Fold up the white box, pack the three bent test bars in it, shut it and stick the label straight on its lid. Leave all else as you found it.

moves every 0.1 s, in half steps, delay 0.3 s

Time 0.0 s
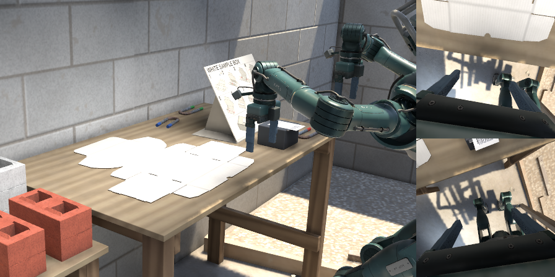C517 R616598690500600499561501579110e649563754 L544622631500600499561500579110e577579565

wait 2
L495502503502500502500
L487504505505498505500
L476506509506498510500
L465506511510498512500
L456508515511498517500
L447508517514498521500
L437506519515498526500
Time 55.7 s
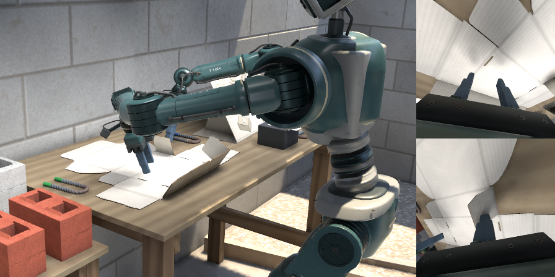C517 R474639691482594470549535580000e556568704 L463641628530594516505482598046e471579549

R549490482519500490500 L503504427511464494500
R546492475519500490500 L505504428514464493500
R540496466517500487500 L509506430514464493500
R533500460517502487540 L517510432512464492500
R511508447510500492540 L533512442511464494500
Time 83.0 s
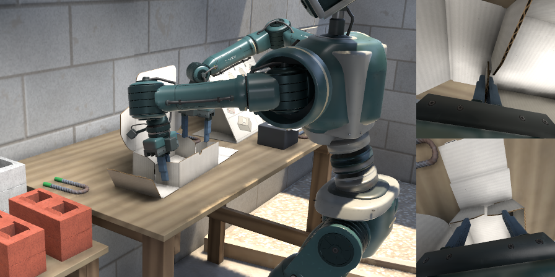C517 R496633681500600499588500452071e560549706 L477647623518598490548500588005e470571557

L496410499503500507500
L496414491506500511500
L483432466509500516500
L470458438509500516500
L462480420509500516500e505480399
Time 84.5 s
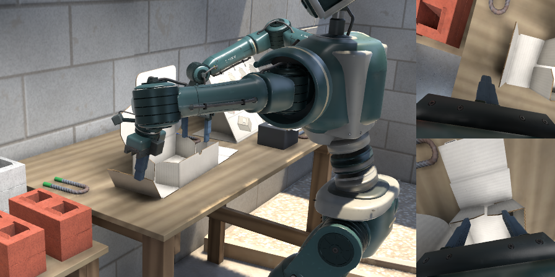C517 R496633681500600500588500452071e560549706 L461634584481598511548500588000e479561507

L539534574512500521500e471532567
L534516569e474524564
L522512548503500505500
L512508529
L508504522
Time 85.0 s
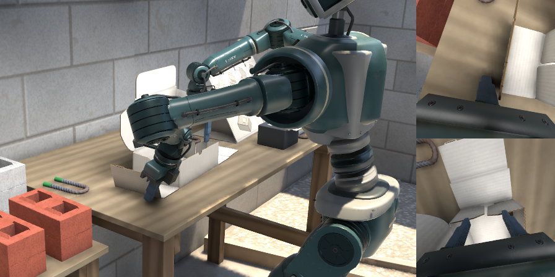C517 R496633681500600499588500452071e560549706 L468650595464591520548500587000e476571514

L505500515
L505494515
L503488513
L503482513
L504478511
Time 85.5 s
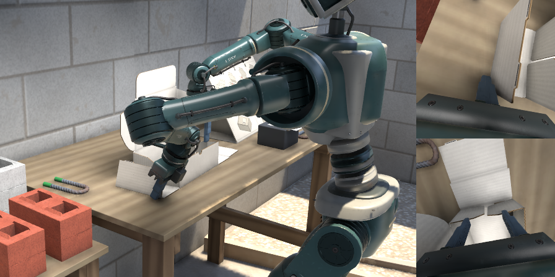C517 R496633681500600500588500452071e560548706 L470651600462591519547501588000e474574522

L505474515503502497500
L508472520510506492500
L511472527519512486500
R502528498 L511472533525516479500
L516470540528518473500
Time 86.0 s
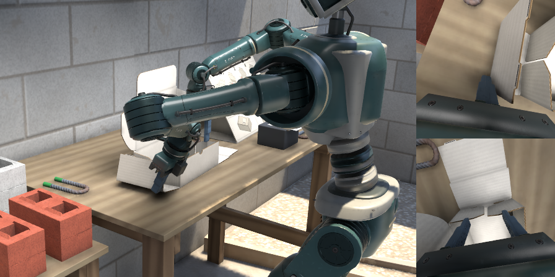C517 R496633682501600500588499452071e560548706 L471646601463591520547500588000e473572522

L520472549525516469500
L520478551521514468500
L514490540515510477500
L507502524
hold
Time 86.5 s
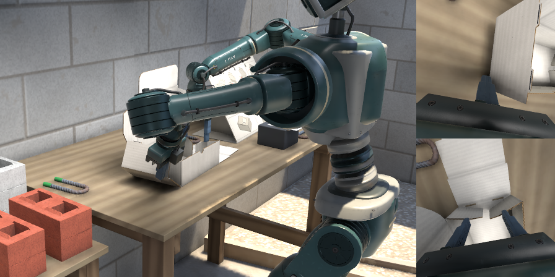C517 R496633681500600500588500452071e559548706 L474638608485590540554474580000e476568515

hold
L502504511501500494500
L501500513500500490500
L504498519501502484500
L505498526503502478513
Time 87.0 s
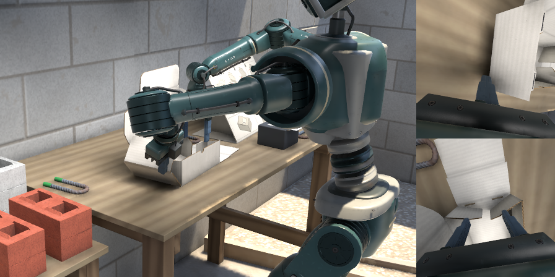C517 R496633681501600500588500452071e560549706 L475636611492589545554466577000e476567514

L504500529504504472500
L504504529503504468526
L504504528503502466500
L503506523503500466500e493512523
L501504516505500478500e495504515
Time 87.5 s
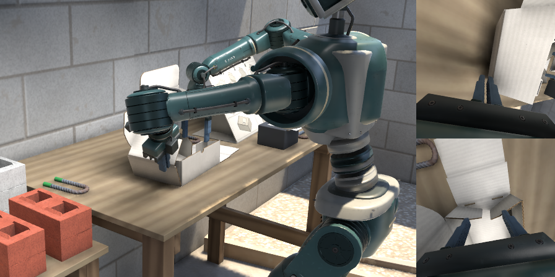C517 R496633681501600500588499452071e560549706 L476635616509588546548455575011e475568517

Le499502506
hold
hold
L498496510500500500504
L497488516500500500507
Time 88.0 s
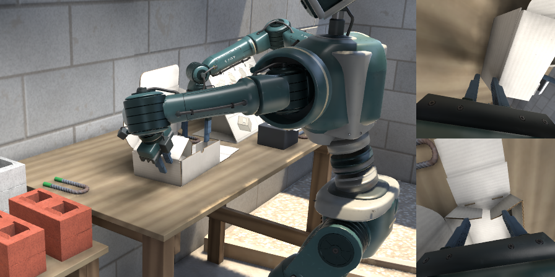C517 R496633682501600500588499452071e560549706 L477636619526584548539445574026e473570521

L500484520498500502500
L499484522493500505506
L504488529485500505500
L505490532479500504511
L514498540475500501500
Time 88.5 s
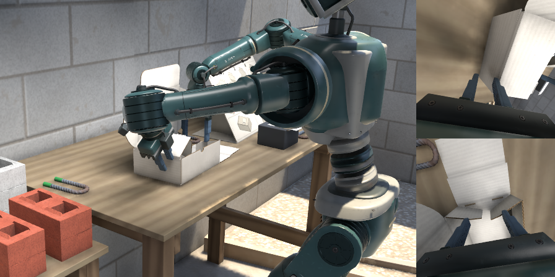C517 R496633682501600500588500452072e560548706 L477634621525585547540447575036e473569523

L523508544469502500507
L527516545467504499500
L526524542470504498500
L521530533472506498500
L518546520469506500500
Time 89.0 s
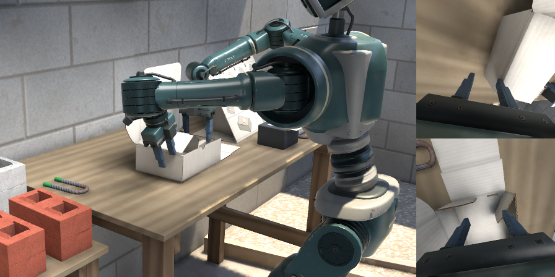C517 R498633683505600501589496454072e560548706 L478633626522595524542468585048e469565538

L515566516469506501500
R495506505498500500500 L496504507500500498500
L497490505507500497500
L495490503504498501497
hold
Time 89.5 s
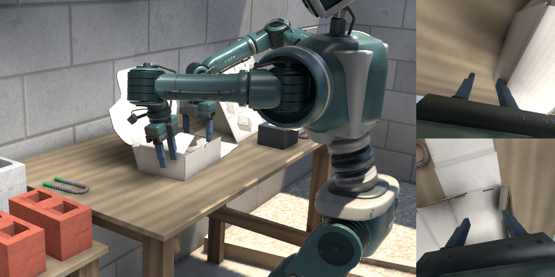C517 R498634682505600501589496455071e559549706 L478637629520598501545490589049e469563556

L500498502500500500500
R500504500 L498500498500500500460
R503490505 L491502484500500500500
R506470511 L482506468500500500461
R500444508 L473510455500500502500
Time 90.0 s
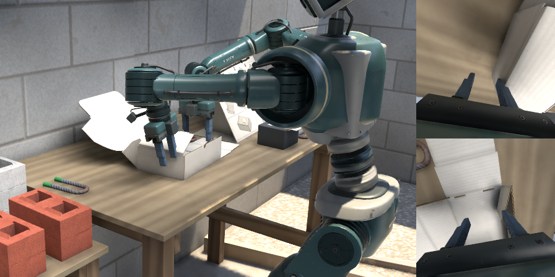C517 R498634684505600501589496454071e559549706 L478635629521598505544486589044e469563554

R492428500502500500509 L470510449501500506500
R483448492 L469510444502502509500
R477486491500498500500 L467506446502502511500
R483532494 L468494450502500511500
R492562498 L469480456502500509500
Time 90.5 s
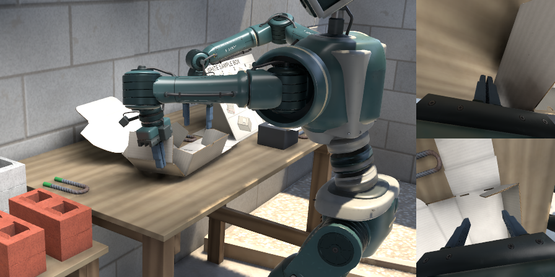C517 R497622685504600501589497454071e562544707 L472636620518598505545487589000e468563546

R498576500 L472464467500502508500e504476464
R500578500 L476452478500502510500e503470476
R500578502 L480444488502502511500e505468478
R500578500 L480442489502500509500
R498562500 L481444494500500508500
